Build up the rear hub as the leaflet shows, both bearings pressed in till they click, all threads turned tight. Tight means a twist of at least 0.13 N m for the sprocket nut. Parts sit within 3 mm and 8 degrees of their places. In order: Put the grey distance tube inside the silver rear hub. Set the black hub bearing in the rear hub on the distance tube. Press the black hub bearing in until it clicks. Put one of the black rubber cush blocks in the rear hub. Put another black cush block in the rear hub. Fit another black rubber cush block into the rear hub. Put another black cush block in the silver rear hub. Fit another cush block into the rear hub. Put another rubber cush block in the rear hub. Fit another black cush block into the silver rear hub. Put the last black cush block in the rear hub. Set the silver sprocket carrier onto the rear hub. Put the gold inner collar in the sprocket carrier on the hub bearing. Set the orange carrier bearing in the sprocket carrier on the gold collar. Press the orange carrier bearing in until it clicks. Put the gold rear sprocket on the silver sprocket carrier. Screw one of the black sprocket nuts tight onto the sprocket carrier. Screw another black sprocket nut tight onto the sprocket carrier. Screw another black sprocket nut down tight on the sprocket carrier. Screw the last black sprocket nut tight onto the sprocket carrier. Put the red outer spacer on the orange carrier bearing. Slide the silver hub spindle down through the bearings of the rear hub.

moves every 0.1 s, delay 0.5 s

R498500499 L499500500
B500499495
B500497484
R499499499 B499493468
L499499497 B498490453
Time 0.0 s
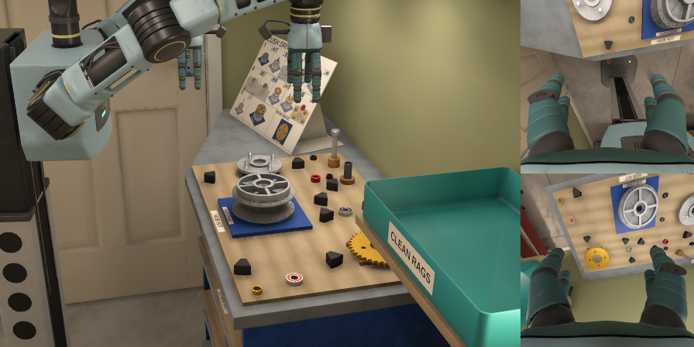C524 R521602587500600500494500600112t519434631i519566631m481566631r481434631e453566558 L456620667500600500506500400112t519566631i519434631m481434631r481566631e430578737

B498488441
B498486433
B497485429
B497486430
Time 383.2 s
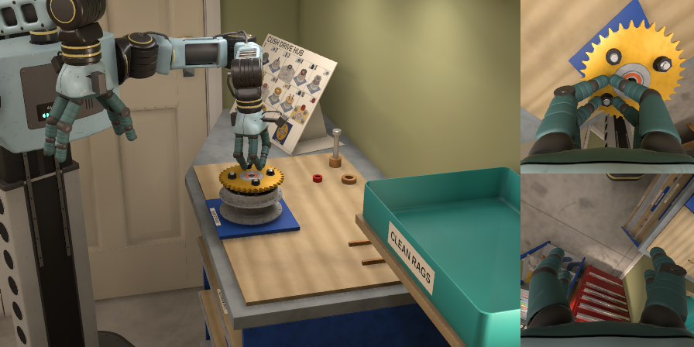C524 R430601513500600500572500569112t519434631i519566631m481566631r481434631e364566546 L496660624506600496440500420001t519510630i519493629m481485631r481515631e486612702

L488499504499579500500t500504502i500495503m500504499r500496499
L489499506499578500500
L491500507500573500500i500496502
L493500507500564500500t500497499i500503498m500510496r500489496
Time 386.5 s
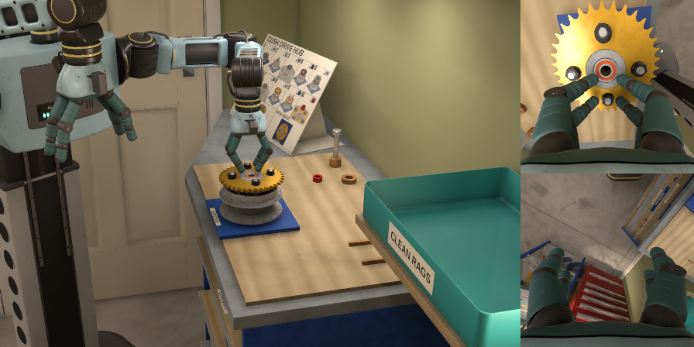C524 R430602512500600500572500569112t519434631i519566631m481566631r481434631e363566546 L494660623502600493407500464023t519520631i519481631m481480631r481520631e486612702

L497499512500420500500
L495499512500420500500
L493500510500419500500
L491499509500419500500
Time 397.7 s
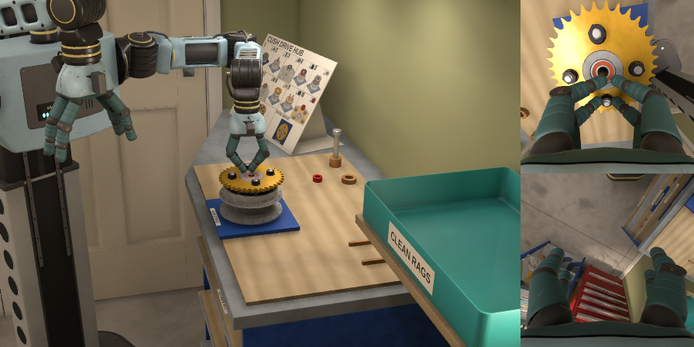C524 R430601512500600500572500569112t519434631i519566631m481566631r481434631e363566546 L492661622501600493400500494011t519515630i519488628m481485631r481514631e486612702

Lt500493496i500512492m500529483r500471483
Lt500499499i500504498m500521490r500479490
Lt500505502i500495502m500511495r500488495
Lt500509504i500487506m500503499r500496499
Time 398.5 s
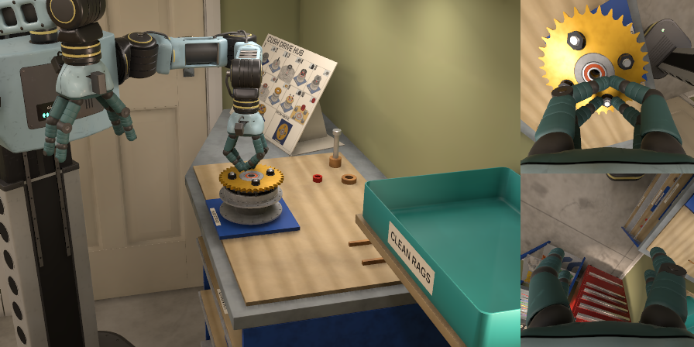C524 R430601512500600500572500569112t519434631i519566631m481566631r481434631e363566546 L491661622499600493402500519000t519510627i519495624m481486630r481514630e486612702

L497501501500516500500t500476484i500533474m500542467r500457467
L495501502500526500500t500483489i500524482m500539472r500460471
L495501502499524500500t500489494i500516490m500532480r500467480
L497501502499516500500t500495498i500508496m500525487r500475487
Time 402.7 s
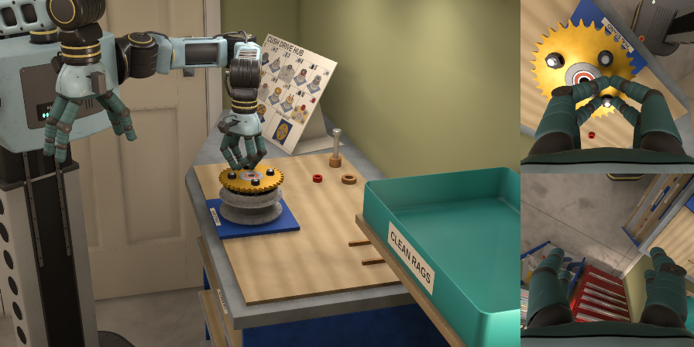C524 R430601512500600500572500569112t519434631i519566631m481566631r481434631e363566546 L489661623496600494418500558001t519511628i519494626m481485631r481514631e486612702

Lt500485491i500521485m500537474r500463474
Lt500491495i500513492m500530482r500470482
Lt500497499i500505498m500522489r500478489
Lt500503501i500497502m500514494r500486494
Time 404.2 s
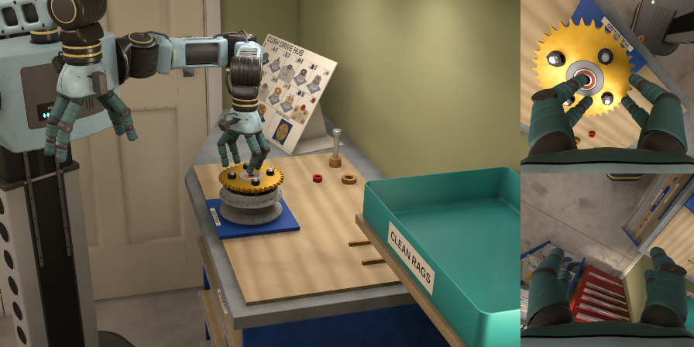C524 R430602513500600500572500569112t519434631i519566631m481566631r481434631e363566546 L490658623496600494418500557061t519539631i519462631m481464631r481535631e486611703

L547519552509457499500
L548519551509457499500t500499500
L548520550509457500500t500499500i500501500
L548520549509457501500
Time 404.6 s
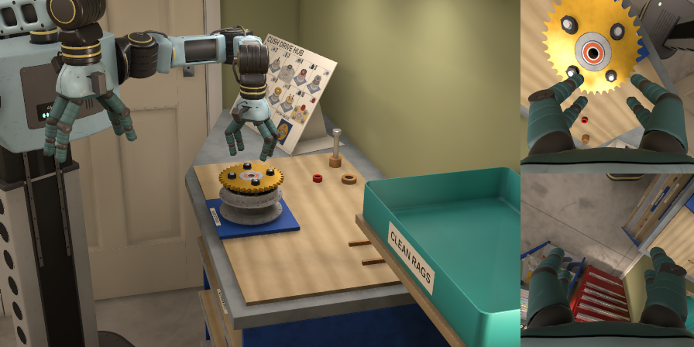C524 R430601512500600500572500569112t519434631i519566631m481566631r481434631e363566546 L498655633499600498406500534061t519539631i519461631m481462631r481538631e482609709

L548520549509457502500
L545522545509460503500
L541525540508464503500
L531529530506473502500
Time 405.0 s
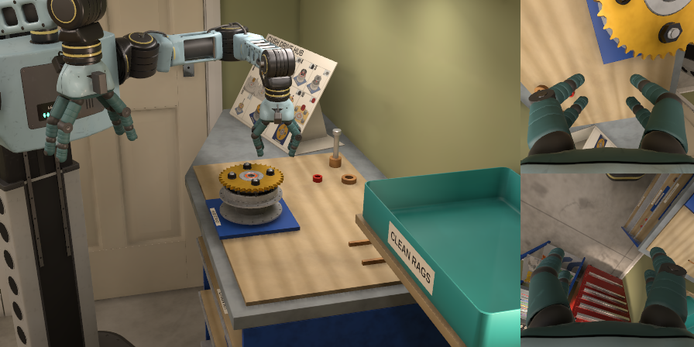C524 R430601513500600500572500569112t519434631i519566631m481566631r481434631e363566546 L514661649498600507401499489060t519538631i519462631m481463631r481537631e480609714

L519532519504483501500
L509531510502491500500
L502527504
L500520501500499499500e502500497
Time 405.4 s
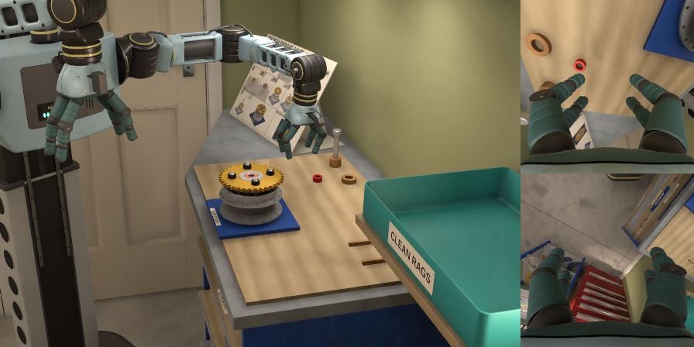C524 R430601513500600500572500569112t519434631i519566631m481566631r481434631e363566545 L529667663490599513415499447059t519538631i519462631m481463631r481537631e481611711

L499512500e502498497
Le501499498
hold
hold
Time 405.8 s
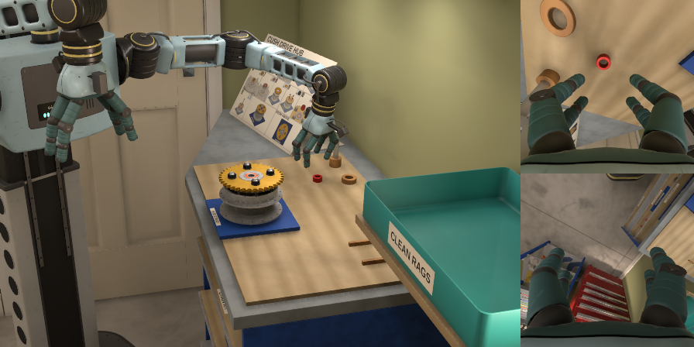C524 R430601513500600500572500569112t519434631i519566631m481566631r481434631e363566545 L535677670485598515427499431059t519538631i519462631m481463631r481537631e483613708

hold
L500505502t500493500i500507500m500507500r500493500
L501511503t500488500i500512500m500512500r500488500
L501516503t500488500i500512500m500512500r500488500
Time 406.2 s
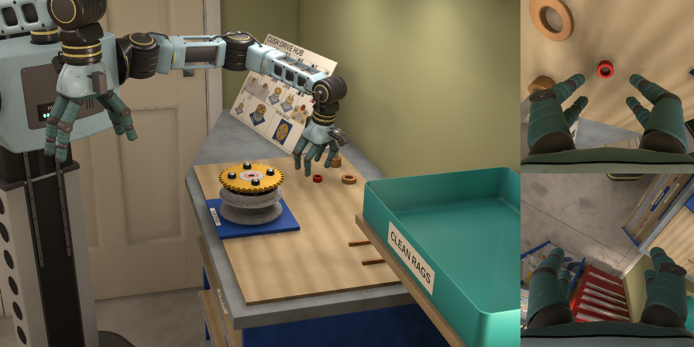C524 R430601512500600500572500569112t519434631i519566631m481566631r481434631e363567546 L535681670486598515428500431059t519538631i519462631m481463631r481537631e483613708

L500516502t500487500i500512500m500512500r500488500
L498512501t500487500i500512500m500512500r500488500
Lt500494500i500512500m500512500r500489500
L498502500t500494499i500505500m500505500r500495500
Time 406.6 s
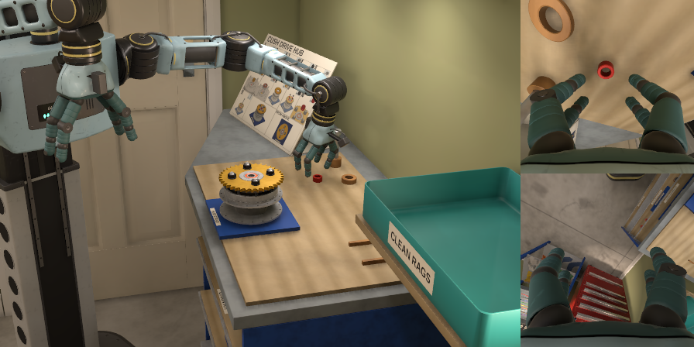C524 R430601513500600500572500569112t519434631i519566631m481566631r481434631e364567546 L536682670486598515427500431049t519532631i519467631m481467631r481532631e483614707

Lt500498499i500501500m500502500r500498500
Lt500493498i500506498m500505498r500495498
Lt500490497i500514495m500511496r500489496
Lt500488496i500519493m500515494r500485494
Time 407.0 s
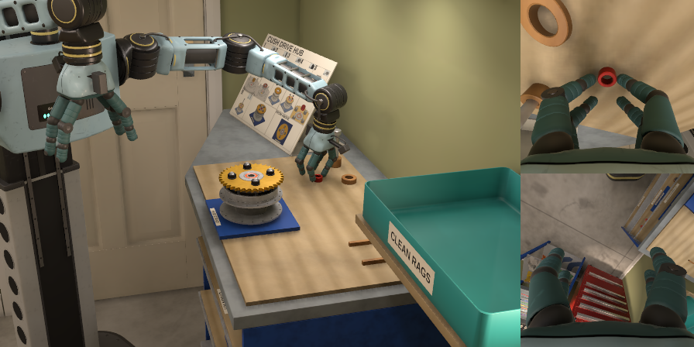C524 R430601513500600500572500569112t519434631i519566631m481566631r481434631e364567546 L536687671486598515427500431022t519518632i519480631m481481631r481519631e483615707

Lm500511495r500489495
Lt500488496i500519493m500507497r500493497
hold
hold
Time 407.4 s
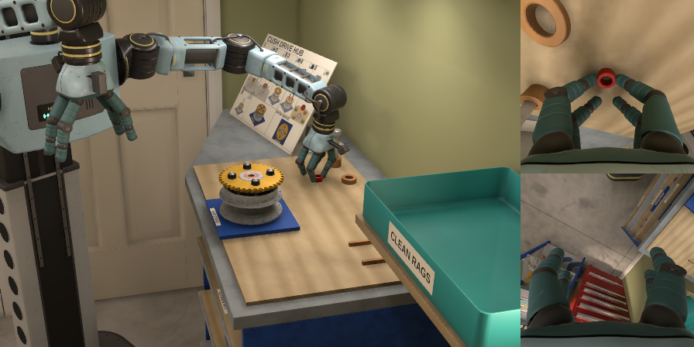C524 R430601513500600500572500569112t519434631i519566631m481566631r481434631e364567546 L536687671486598515427500431021t519517631i519480632m481487630r481513630e483615707

L499491500
L497482498
L490469489500498500500
L480460478500497500500
L470457466500495500500
L462459457500494500500
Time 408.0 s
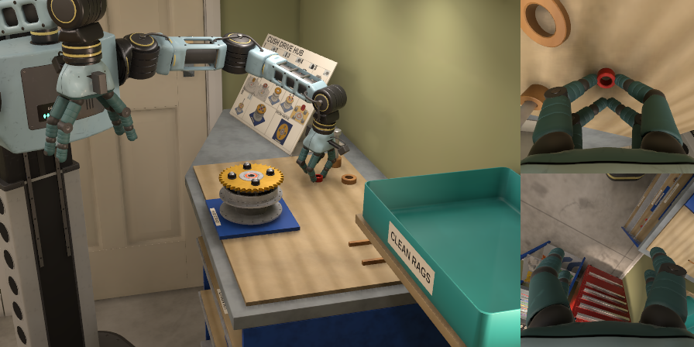C524 R430601513500600500572500569112t519434631i519566631m481566631r481434631e364567546 L536687671486598515427500431019t519516631i519480631m481494627r481506627e483614707

L457462451500493500500
L455464449500493500500
L454466448500492501500
L453466448500492501500
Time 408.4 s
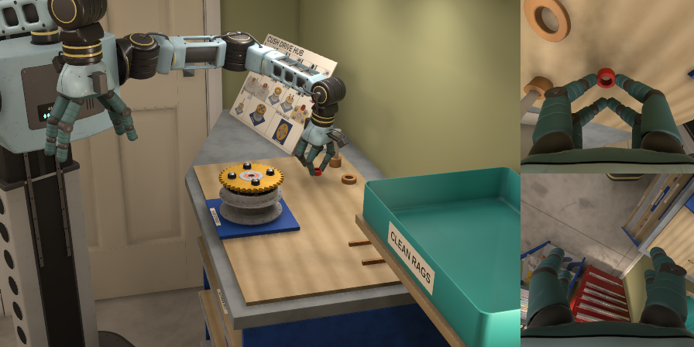C524 R430601513500600500572500569112t519434631i519566631m481566631r481434631e364567546 L533678667486598514429500430019t519516631i519480631m481494627r481506627e483612709

L453466447500492501500
L453465447500492501500
L453466447500493501500e513496466
L454468448500493501500
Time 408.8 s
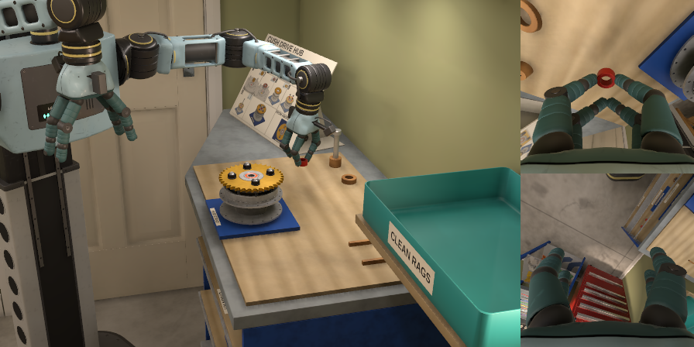C524 R430601512500600500572500569112t519434631i519566631m481566631r481434631e364567546 L520666652486598513434500425019t519516631i519480631m481494627r481506627e484611706

L456474451500493501500
L460484456500493501500
L472500469
L483514483
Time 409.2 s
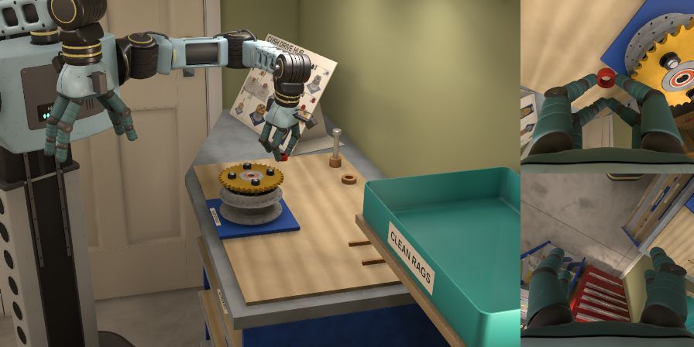C524 R430601513500600500572500569112t519434631i519566631m481566631r481434631e364567546 L507656636484598512441500420019t519516631i519480631m481494627r481506627e487611698

L492521493
L497520499
L498515500
hold
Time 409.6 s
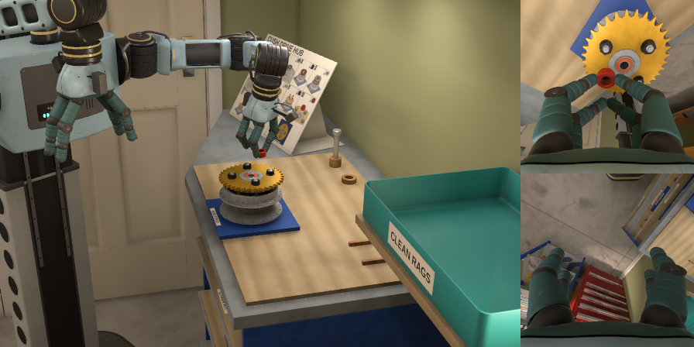C524 R430602512500600500572500569112t519434631i519566631m481566631r481434631e363566546 L493649619483598511447500415019t519516631i519480631m481494627r481506627e490610687

L499504500
hold
hold
hold
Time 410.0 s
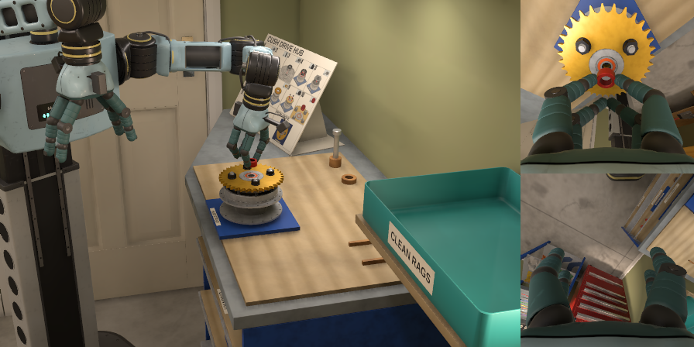C524 R430601513500600500572500569112t519434631i519566631m481566631r481434631e363566546 L491654617482598511448500415019t519516631i519480631m481494627r481506627e490612687

hold
hold
hold
hold
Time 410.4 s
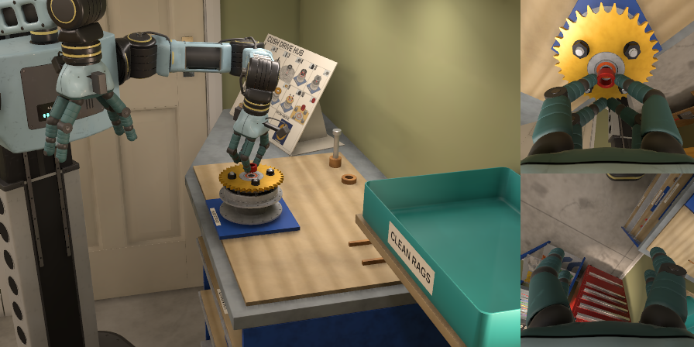C524 R430601512500600500572500569112t519434631i519566631m481566631r481434631e363566546 L491656617482598511448500415019t519516631i519480631m481494627r481506627e490613687

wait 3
L498501501
L498504501
L498506501
L498506500
L498506500
L499505500
L499504500
hold
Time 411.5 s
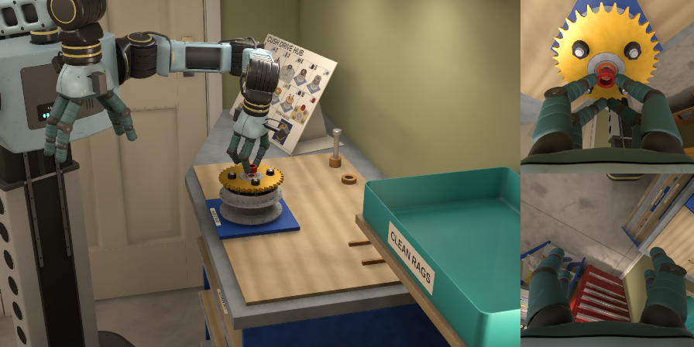C524 R430601512500600500572500569112t519434631i519566631m481566631r481434631e363566546 L491657618482598511448500415019t519516631i519480631m481494627r481506627e490613687

hold
hold
L499499501t500492497i500515494m500504498r500496498
L499497501t500497499i500505498m500501499r500499499
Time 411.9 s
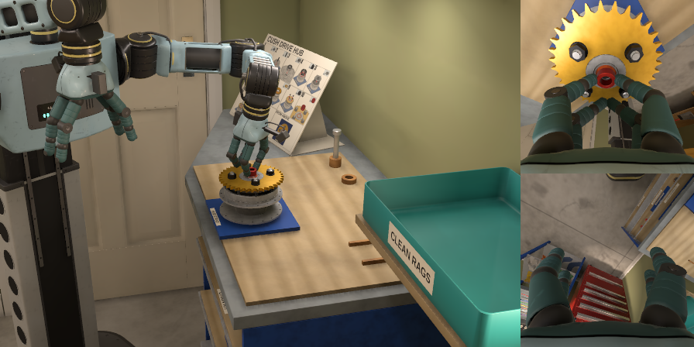C524 R430601512500600500572500569112t519434631i519566631m481566631r481434631e363566546 L491659617482598511448500415019t519516631i519480631m481494627r481506627e490614687

L499493501t500501500i500499500m500499500r500501500
L499489501t500503500i500497500m500497500r500503500
L502484505500500499500t500505500i500495500m500495500r500505500
L507480512t500517500i500483500m500479503r500521503
L518482526500500499500t500518499m500475503r500525503
L529487541499500499500t500513500i500490500m500478503r500522503
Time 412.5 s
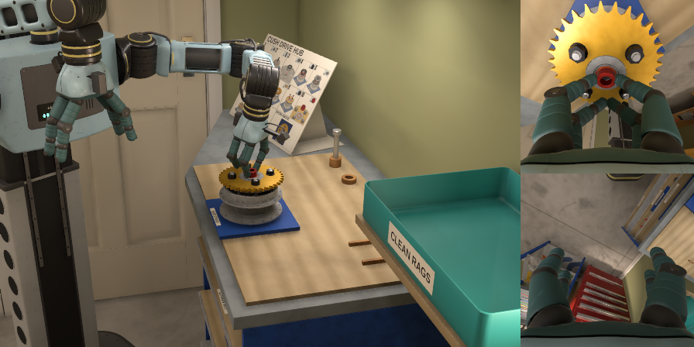C524 R430601512500600500572500569112t519434631i519566631m481566631r481434631e363566546 L491659618482598511448500415021t519517631i519480631m481493627r481507627e490614687

L537492552499500498500m500486501
L541495558r500507500
L543496560499501497500r500503500
L543497560r500502500
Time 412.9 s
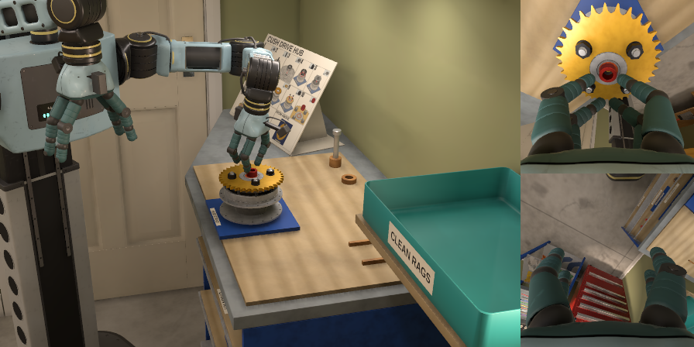C524 R430602512500600500572500569112t519434631i519566631m481566631r481434631e363566546 L492654619483598511448500415041t519527631i519470632m481483629r481517629e490612689

L543497560499501497500
L543497560
L543497560499500497500
L543497561
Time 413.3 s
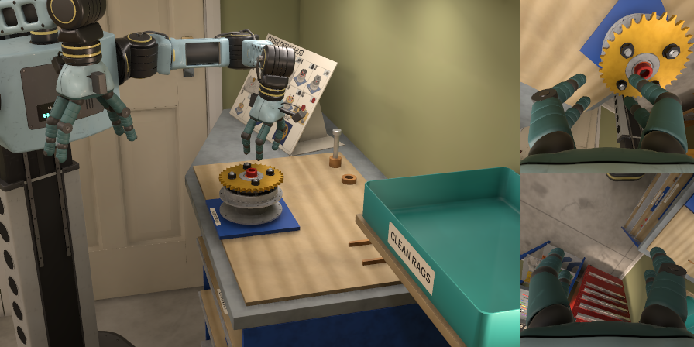C524 R430601513500600500572500569112t519434631i519566631m481566631r481434631e363566546 L504652635484598509448499415056t519536631i519464632m481465631r481535631e486610702

L544497561500500497500
L543497560500500497500
L543497560500501497500
L543498559499501497500
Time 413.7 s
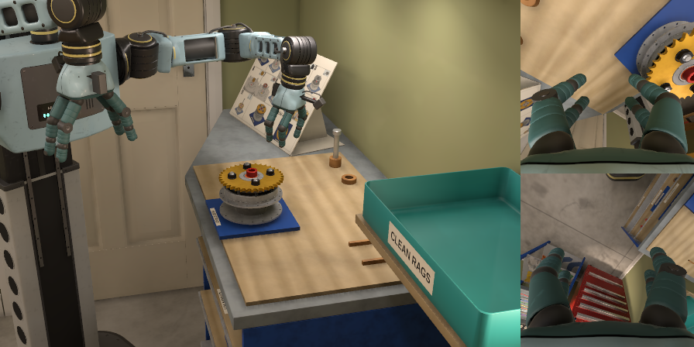C524 R430601513500600500572500569112t519434631i519566631m481566631r481434631e363566546 L518651653486599508447499415056t519536631i519464632m481465631r481535631e481608712

L541499557
L538502553500500497500
L529508541
L519515527
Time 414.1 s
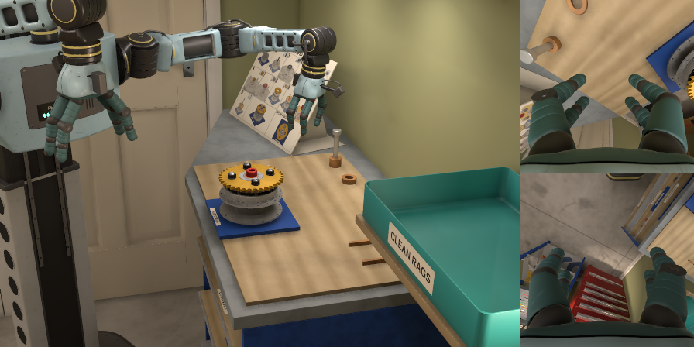C524 R430601513500600500572500569112t519434631i519566631m481566631r481434631e363566546 L534650674488599506447499415056t519536631i519464632m481465631r481536631e478607715

L509518514
L503518506
L500513502
hold
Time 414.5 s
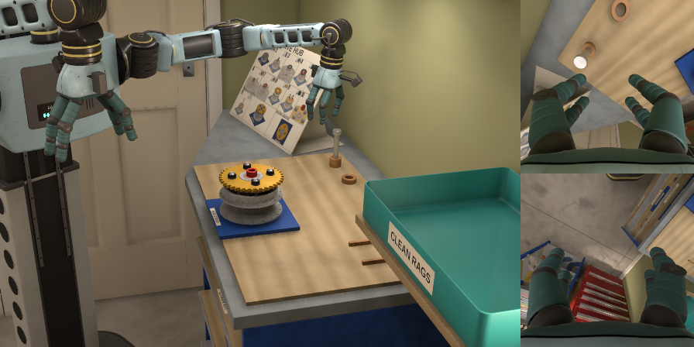C524 R430601513500600500572500569112t519434631i519566631m481566631r481434631e363566546 L545651689490599505447499415056t519536631i519464632m481464631r481536631e480608713

L499503500
hold
hold
hold
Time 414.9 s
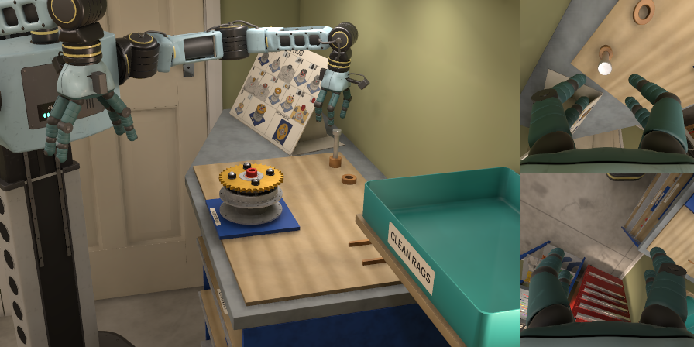C524 R430601513500600500572500569112t519434631i519566631m481566631r481434631e363566546 L549656694491599506447500415056t519536631i519464632m481464631r481536631e480609713

L499505501t500494499i500506499m500506500r500494500
L500512502t500488499i500512499m500512500r500488500
L500517502t500488500i500512500m500512500r500488500
L500517502t500488500i500512500m500512500r500488500
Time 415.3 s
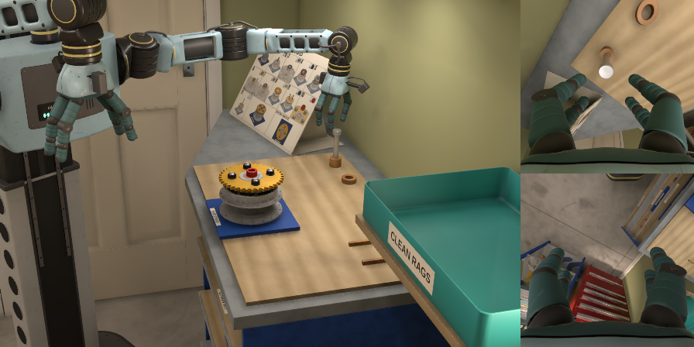C524 R430601513500600500572500569112t519434631i519566631m481566631r481434631e363566546 L549658695491599506447500415056t519536631i519464632m481464631r481536631e480609713

L499513501t500489500i500512500m500512500r500488500
hold
Lt500497499i500506498m500505498r500495498
Lt500496498i500509497m500507497r500493497
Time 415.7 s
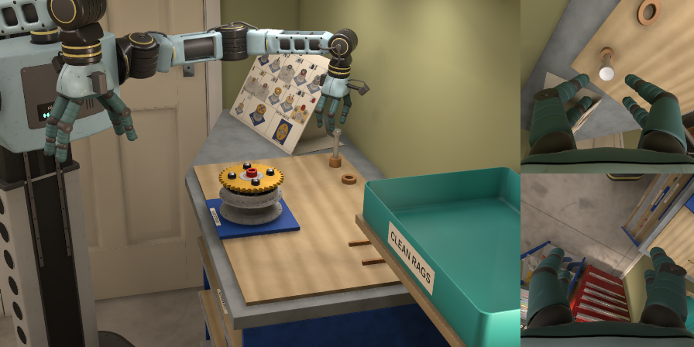C524 R430601513500600500572500569112t519434631i519566631m481566631r481434631e363566546 L549661695491599506447500415038t519527631i519472631m481473631r481527631e480609713

Lt500493497i500512495m500510496r500490496
hold
Lt500491497i500513495m500508497r500492497
Lt500490497i500514495m500506498r500494498
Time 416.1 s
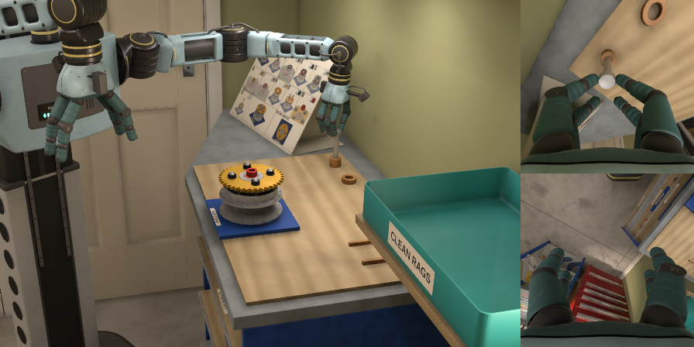C524 R430601513500600500572500569112t519434631i519566631m481566631r481434631e363566546 L550664695491599506447500415020t519518631i519481631m481484631r481516631e480610713

hold
Lt500490497i500515495
hold
Lm500504498r500496498
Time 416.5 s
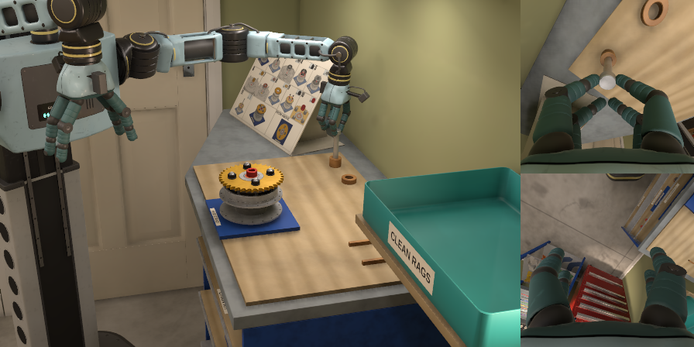C524 R430601513500600500572500569112t519434631i519566631m481566631r481434631e363566546 L550664695491599506447500415018t519517630i519483630m481493627r481507627e480610713

L498498500
L498492500
L498485500
L498477500
L497472498
L490468489
L481467478
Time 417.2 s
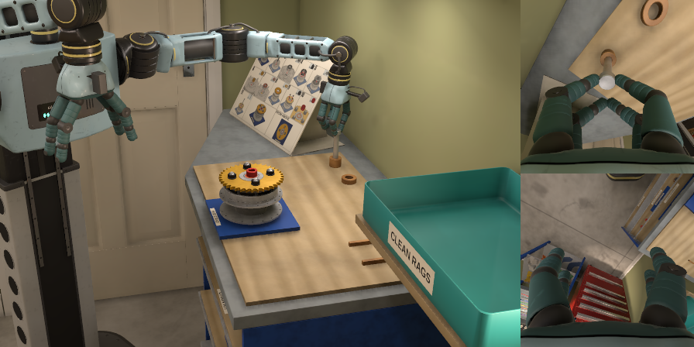C524 R430601513500600500572500569112t519434631i519566631m481566631r481434631e363566546 L550664695491599506447500415018t519517630i519482631m481494627r481506627e480610713

L471468464499501500500
L462471454
L457474447
L455476445
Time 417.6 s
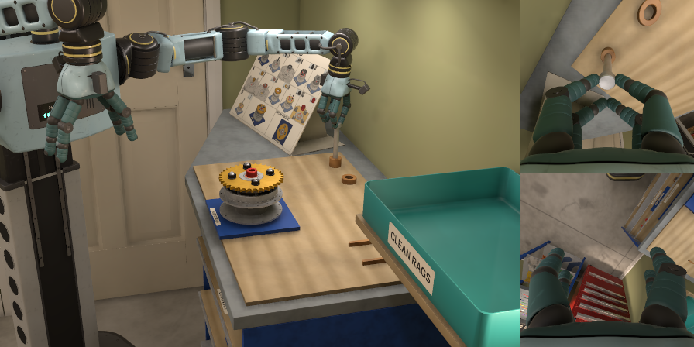C524 R430601513500600500572500569112t519434631i519566631m481566631r481434631e363566545 L549657694491599506447500415018t519517630i519482631m481494627r481506627e480609713

L454477444
L454477443
L454476443
L454476443
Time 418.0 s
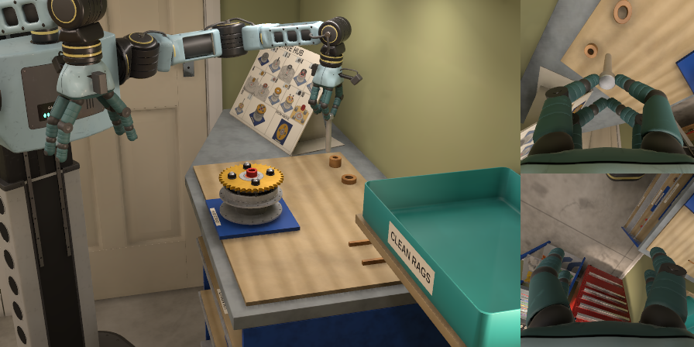C524 R430601513500600500572500569112t519434631i519566631m481566631r481434631e363566546 L540647682492600506446500416018t519517630i519482631m481494627r481506627e478607716

Re503501500 L454476443e515499477
Re503501500 L454477443e515493473
L454476443e515487470
L454476443e516484465
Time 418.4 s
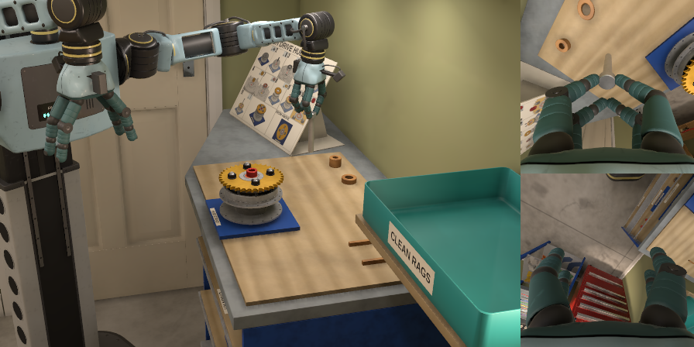C524 R430601513500600500572500569112t519434631i519566631m481566631r481434631e363566546 L526641664492600506446500416018t519517630i519482631m481494627r481506627e479607714

L453476443e516485461
L454477444e515484457
L455479445e512481458
L458482449e509478458
